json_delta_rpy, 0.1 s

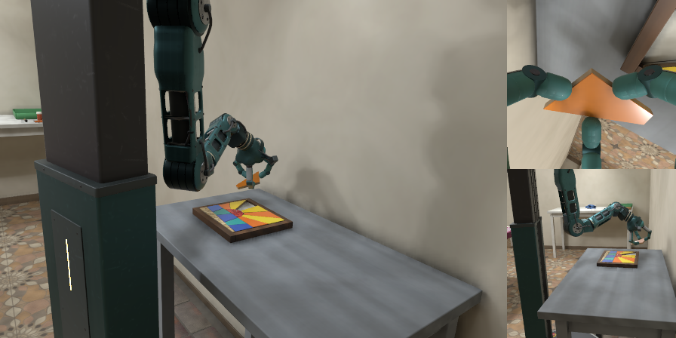R 487 124 885, 40 15 -91, -83 49 -28, 40, tips 0 -27 136, 25 14 137, -25 15 137. Base. Camera -433 -632 1230, 75 62 -25, 64 -76 4

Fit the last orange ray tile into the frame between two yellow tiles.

{"arm": {"position": {"x": -11.1, "y": -6.0, "z": -5.2}, "rotation": {"roll": -2.7, "pitch": 3.4, "yaw": 4.9}, "grip": 0.17}}
